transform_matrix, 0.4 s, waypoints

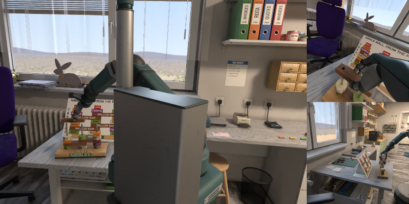R 18 749 970, -38 21 -90, 49 87 0, 26, tips 15 25 124, 24 67 125, 6 64 125. Base. Camera -436 -323 1341, 70 68 -23, 70 -71 4
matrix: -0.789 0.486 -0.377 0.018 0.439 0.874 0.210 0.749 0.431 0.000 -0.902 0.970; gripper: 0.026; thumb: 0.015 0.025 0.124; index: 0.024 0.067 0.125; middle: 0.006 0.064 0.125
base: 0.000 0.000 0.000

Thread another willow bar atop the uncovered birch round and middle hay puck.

matrix: -0.792 0.486 -0.369 0.021 0.419 0.873 0.251 0.749 0.444 0.045 -0.895 0.965; gripper: 0.011; thumb: 0.017 0.041 0.120; index: 0.023 0.062 0.124; middle: 0.006 0.055 0.122
